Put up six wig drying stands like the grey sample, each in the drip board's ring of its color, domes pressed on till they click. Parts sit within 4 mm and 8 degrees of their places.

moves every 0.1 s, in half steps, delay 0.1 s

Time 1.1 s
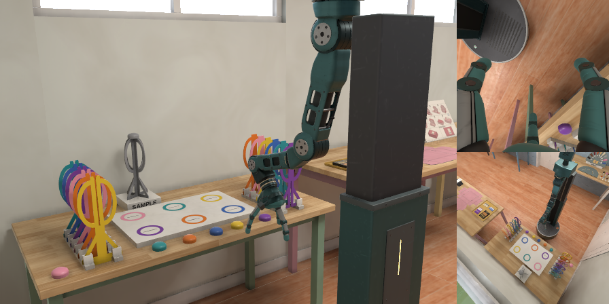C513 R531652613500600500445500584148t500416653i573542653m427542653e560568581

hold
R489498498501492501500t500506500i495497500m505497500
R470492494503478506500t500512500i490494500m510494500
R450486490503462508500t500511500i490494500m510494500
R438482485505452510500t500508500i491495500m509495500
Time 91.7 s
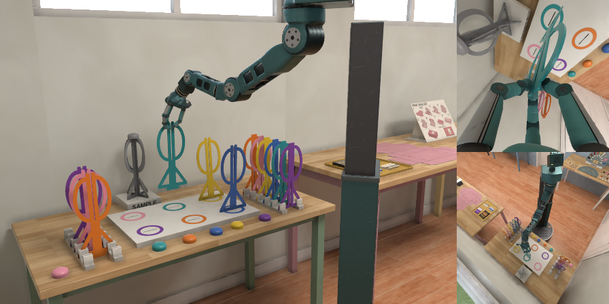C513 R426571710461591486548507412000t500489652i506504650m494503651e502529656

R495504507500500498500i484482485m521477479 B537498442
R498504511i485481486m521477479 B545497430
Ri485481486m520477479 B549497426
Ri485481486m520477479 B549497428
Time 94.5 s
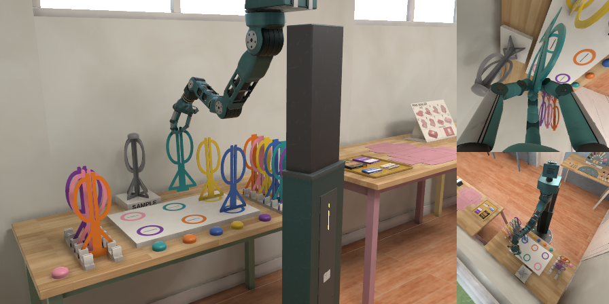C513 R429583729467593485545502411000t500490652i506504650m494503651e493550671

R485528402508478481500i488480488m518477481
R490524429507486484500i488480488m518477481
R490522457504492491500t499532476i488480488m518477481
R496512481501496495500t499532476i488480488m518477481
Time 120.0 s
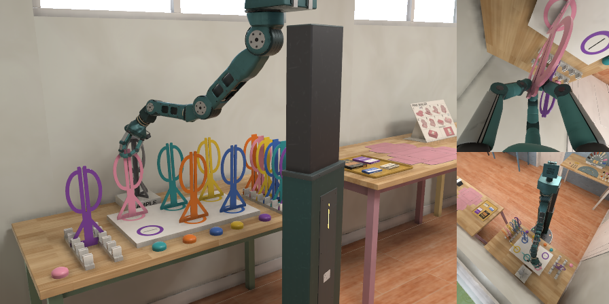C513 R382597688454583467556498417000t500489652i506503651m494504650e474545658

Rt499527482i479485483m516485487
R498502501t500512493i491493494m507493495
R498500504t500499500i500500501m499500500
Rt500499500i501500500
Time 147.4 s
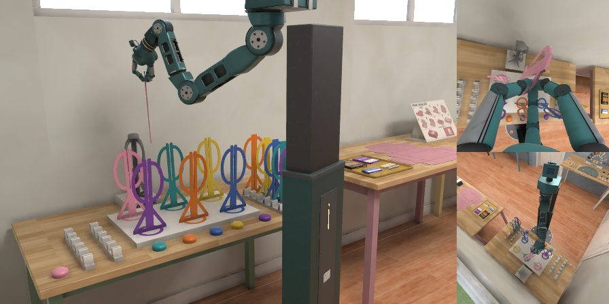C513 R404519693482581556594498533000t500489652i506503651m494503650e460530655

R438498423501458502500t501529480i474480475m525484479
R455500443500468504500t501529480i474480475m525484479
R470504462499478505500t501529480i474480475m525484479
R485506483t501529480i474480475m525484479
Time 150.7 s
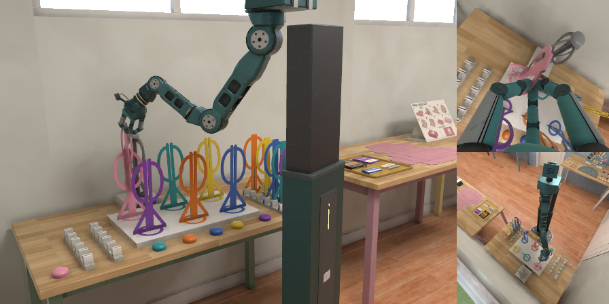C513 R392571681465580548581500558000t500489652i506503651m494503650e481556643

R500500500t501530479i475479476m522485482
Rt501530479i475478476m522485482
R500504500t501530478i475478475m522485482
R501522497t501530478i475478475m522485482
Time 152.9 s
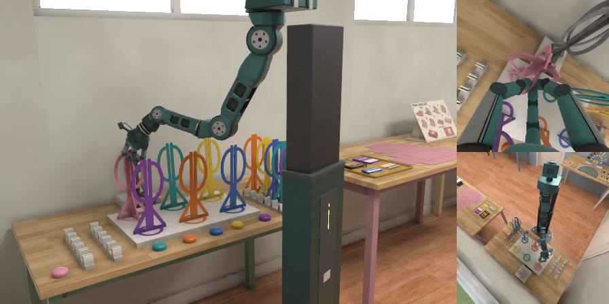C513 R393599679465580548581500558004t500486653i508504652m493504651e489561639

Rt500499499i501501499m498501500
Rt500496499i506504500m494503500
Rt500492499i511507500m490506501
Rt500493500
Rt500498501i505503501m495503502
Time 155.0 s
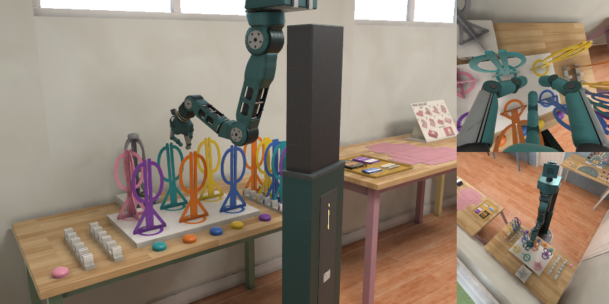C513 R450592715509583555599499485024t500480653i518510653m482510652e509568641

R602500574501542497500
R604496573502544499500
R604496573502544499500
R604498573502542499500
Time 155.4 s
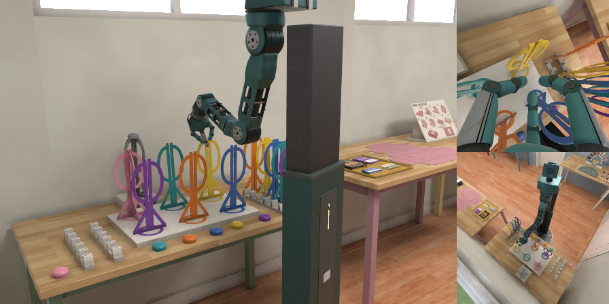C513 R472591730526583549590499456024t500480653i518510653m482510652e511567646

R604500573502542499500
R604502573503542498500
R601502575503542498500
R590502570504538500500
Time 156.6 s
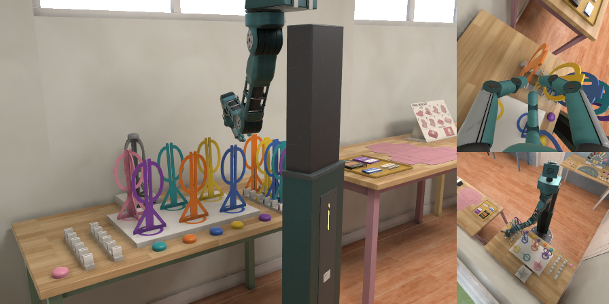C513 R511593757548582532556500417024t500480653i518510653m482510652e514561663

R508516505t500506500i496497500m504498500
R516530511
R519532512t500506500i495497500m504498500
R515526510501500502500t500506500i495497500m504498500
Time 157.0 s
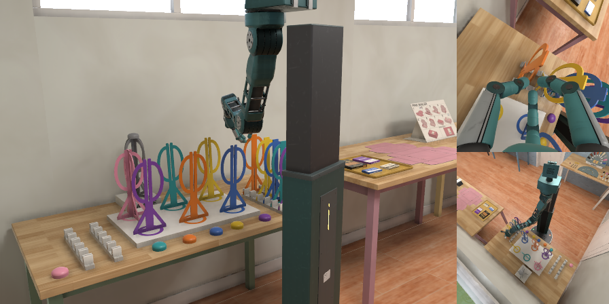C513 R513597758548582532556499417015t500485653i514508653m486508652e515561664

R509516507t500506500i495497500m504498500
Rt500500499i495497500m504498500
Rt500499499i495497499m501500500
Ri494496499
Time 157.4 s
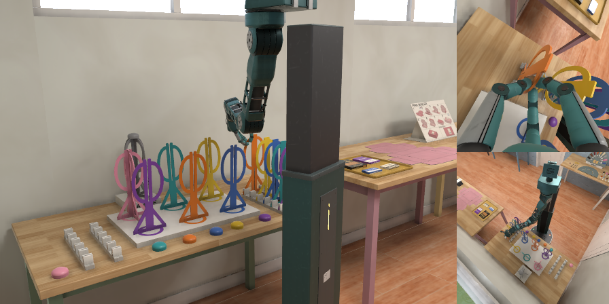C513 R515600760547582532556500417008t500488653i510506654m489506653e515561664

Rt500506498i494496496m505497497
Rt500516492i482490487m518490489
Rt500525485i472484476m528484478
Rt500528482i469482472m528484476
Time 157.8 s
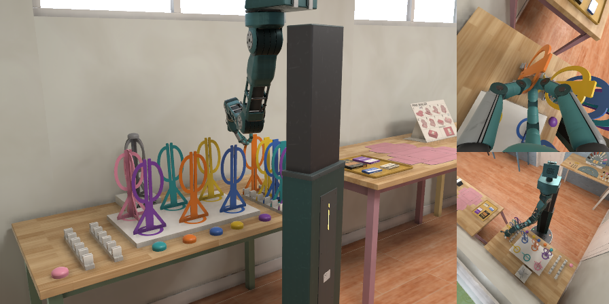C513 R515600760547582532556500417001t500488652i506504652m493504650e516561664

Ri470483473m526485477
Rt500527482
Ri471483474m526485478
hold
R500490500
R500468500
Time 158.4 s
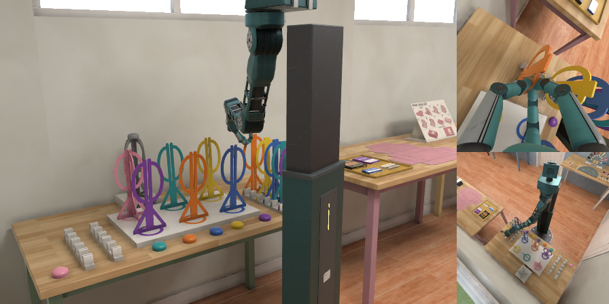C513 R515600760547582532556500417000t500489652i506503651m494503650e516561664

R498448501
R491438501
R472434500502494499500
R438430502503482498500
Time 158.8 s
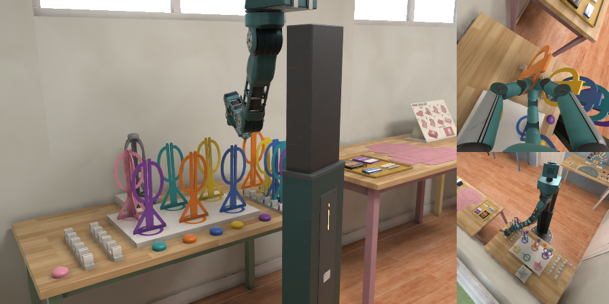C513 R514589760547582532556501417000t500489652i506503651m494503650e514560666

R410428502506474499500i472482474
R393428504509468499500i472482474
R388428499509466499500i472482474
R390422496507466500500i472482474
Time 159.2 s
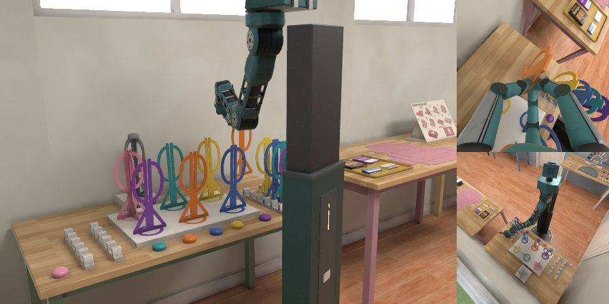C513 R495575761540580545571504430000t500489652i506503651m494503650e507557668

R394420486504466500500i472482474
R399418474500464500500i472482474
R400418464497462499500i472482475m525485479
R403418458496462498500i472481475m525485479
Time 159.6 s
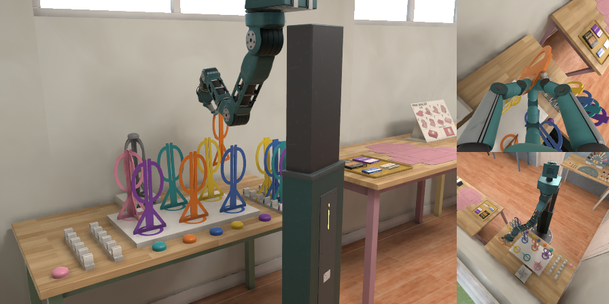C513 R473558757528579555586505450000t500489652i506503651m494503650e498552671

R407416453496462498500i472481475m525485479
R408416450496460498500i473481474
R411416448498460497500i473481474
R413416445498460497500t501528481i473481474
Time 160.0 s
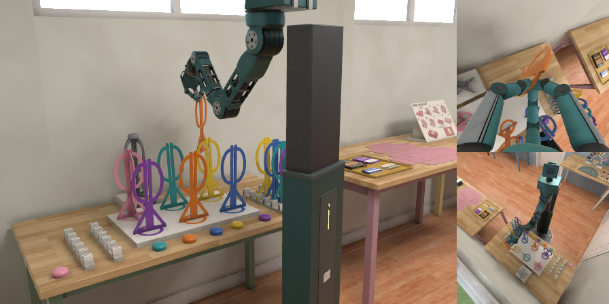C513 R453541748513579560597502476000t500489652i506503651m494503650e488544674

R415414439499460498500t501528481i473481474
R418414437499458498500t501528481i473481474
R421420438499460498500t501528481i473481474m525485479
R428432443497464499500t501528481i473481474m525485479
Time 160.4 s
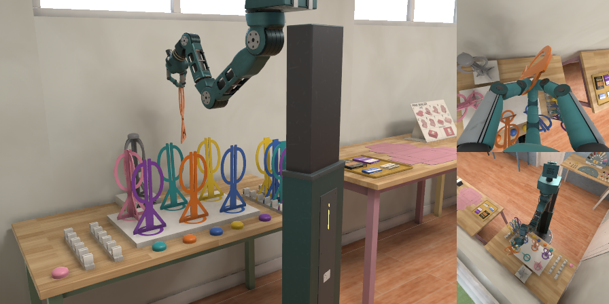C513 R435524735497579561600500505000t500489652i506503651m494503650e477533676

R442450450498470501500t501528481i473481474m525485479
R459468462500476500500t501528481i473481474m525485479
R474484476500486500500t501528481i473480474m525485479
R488494491500494500500t501528481i473480474m525484479
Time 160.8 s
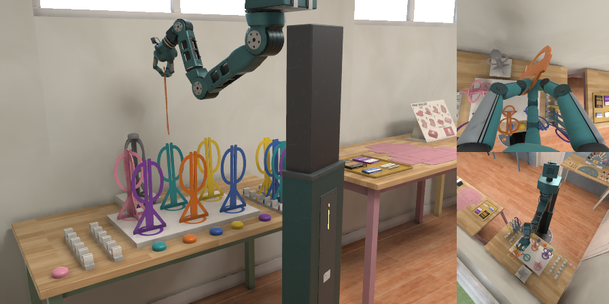C513 R423514726485580559597500525000t500489652i506503651m494503650e471527676

R497498499t501528481i473480474m525484479
Rt501528481i473480474m525484479
Rt501528481i474480475m525484479
Rt501528481i474480474m524484479 B498500500
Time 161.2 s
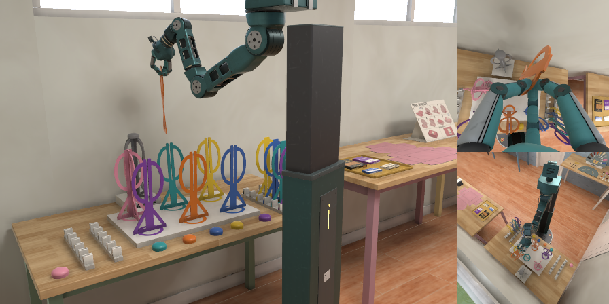C513 R422514725484580559597500526000t500489652i506503651m494503650e471527676

Rt501528481i474480475m524484480 B490500498
Rt501528481i474480475m524485480 B478500495
Rt501528481i474480475m524485480 B464501488
Rt501528481i474480475m524485480 B453501481
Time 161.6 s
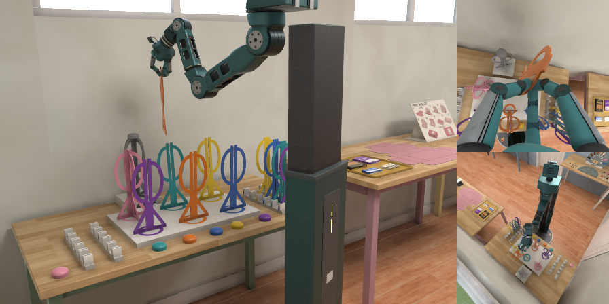C513 R424515721484580558596499527000t500489652i506503651m494503650e477527670

Rt501528481i474480475m524485480 B444502479
Rt501528481i474480475m524485480 B438502479
Rt501528480i474480474m524485480 B433503479
Rt501528480i474480474m524485480 B432503481
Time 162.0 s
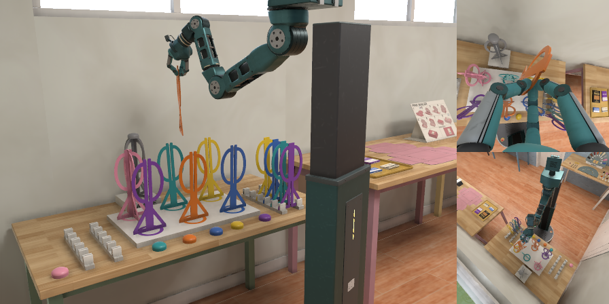C513 R449514710486580559597500523000t500489652i506503651m494503650e498527657

Rt501528480i474479474m524485480 B433503482
Rt501528481i474479475m524485481 B437503485
Rt501528481i474479475m523485481 B442503488
Rt501528481i474479475m523485481 B451502491
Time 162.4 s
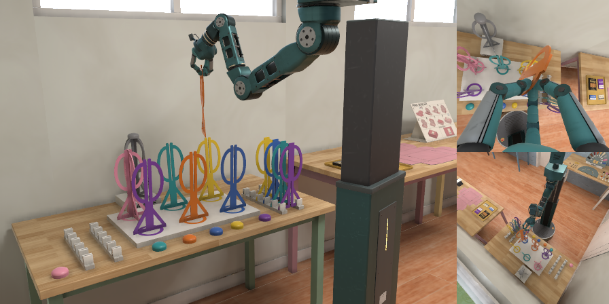C513 R475514697489580560598500518000t500489652i506503651m494503650e521527643

Rt501528481i474479475m523485481 B462502495
Rt501528481i474479475m523485481 B474502497
Rt501528481i474479475m523485481 B487502500
Rt501528481i474479475m523485481
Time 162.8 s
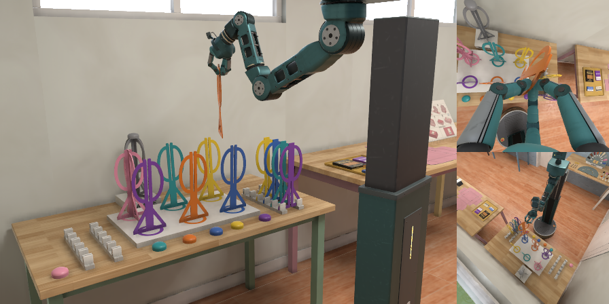C513 R488513689490579560599500516000t500489652i506503651m494503650e530527635

Rt501528481i474479475m523485481
Rt501528480i474479474m523485481
Rt501529480i474479474m523485481
Rt501529480i474479474m523485481
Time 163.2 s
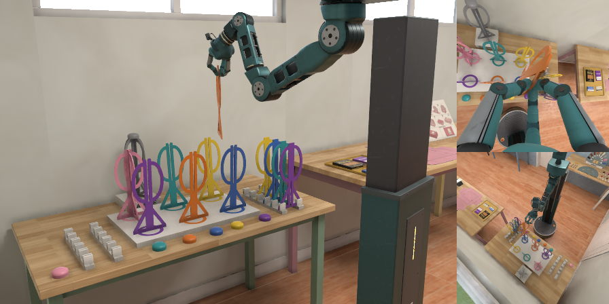C513 R486514689490580560599500516000t500489652i505503651m494503650e530527635

Rt501529480i474479474m523485481
Rt501529480i474479474m523485481
Rt501529480i474479474m523485481
Rt501529480i474479475m522485482
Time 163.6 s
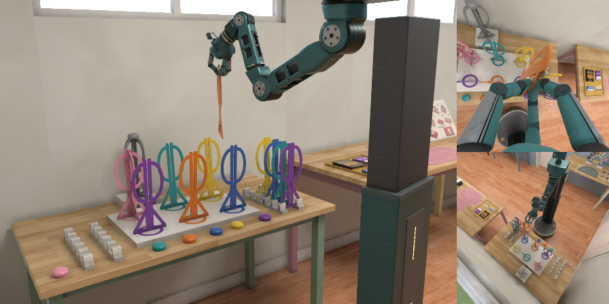C513 R487514689490580560599500516000t500489652i505503651m494503650e530527635

Rt501529480i474479475m522485482
R495500494500498500500t501529480i474479475m522485482 B500500500
R479500478500488500500t501529480i474479475m522485482
R454504462497478500500t501529480i474479475m522485482
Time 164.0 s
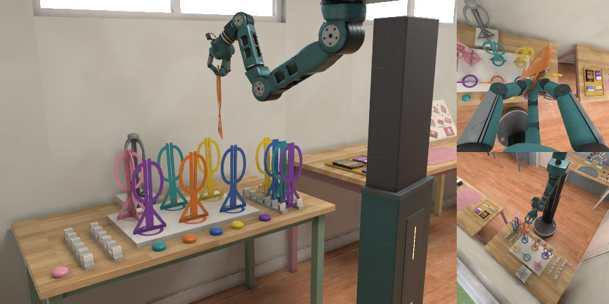C513 R486514688490580560598500517000t500489652i505503651m494503650e529527634

R427510442497466500500t501529480i474478475m522485482
R413512430497458500500t501529480i474478475m522485482
R414512427500458500500t501529480i475478474m522485482
R429510438500464500500t501529480i474478474m522485482
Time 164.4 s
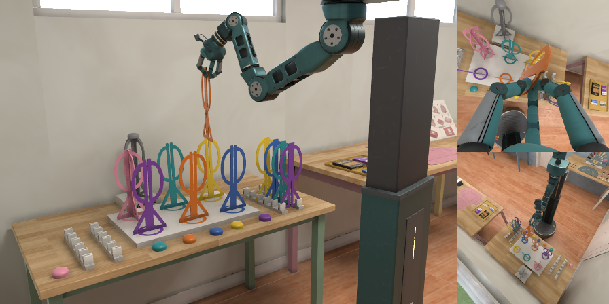C513 R471516676476581554591500541000t500489652i506503651m494503650e524527629

R452514456498474501500t501529480i474478475m522485483
R474514475498484501500t501529480i475478475m522485483
R490508490t501529480i475478475m522485483
Rt501529479i475478474m522485482
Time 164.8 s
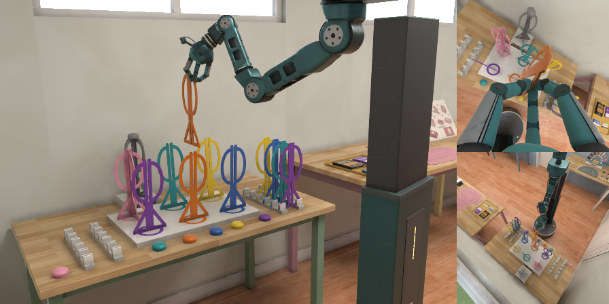C513 R461519668467581549583500555000t500489652i506503651m494503650e523528626

Rt501529479i475478474m521485482
R500500500t501529480i475478475m521485483
R502502499t501529480i475478475m521485483
R505512496500498500500t501529480i475478475m521485483
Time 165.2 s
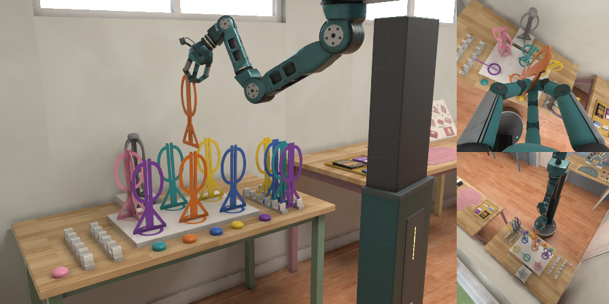C513 R461519668467581549583500556000t500489652i506503651m494503650e523528626

R507520492500496500500t501529480i475478475m521485483
R505526496t501529480i475478475m521485483
R502526499t501529480i475478475m521485483
R500524500t501529479i475478474m521485483
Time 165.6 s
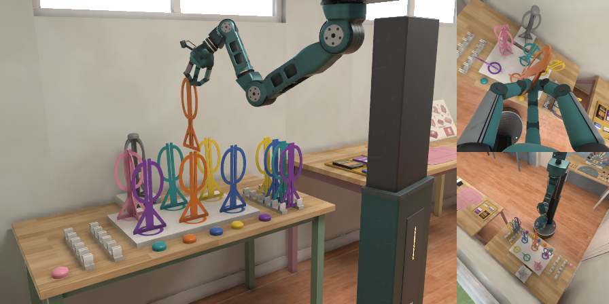C513 R462523667466581548582500557000t500489652i506503651m494503650e525532625

R499520498t501529479i475478474m521486483
R500512500t501529479i475478474m521486483
Rt501529479i475478474m521486483
Rt501529479i475478474m521486483
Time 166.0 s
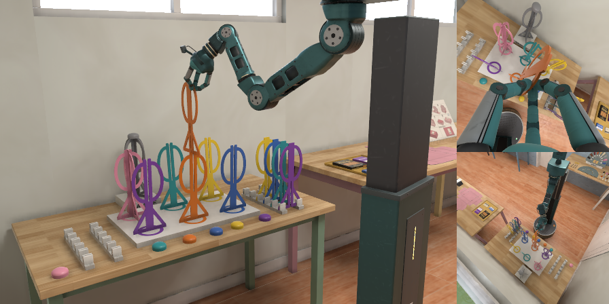C513 R462527667467581548582500557000t500489652i506503651m494503650e526534624

Rt501529479i475478474m521486483
R500506500t501529479i475477474m520486483
R500530500t501529480i475477475m520486484
R500560500t502529480i475477475m520486484
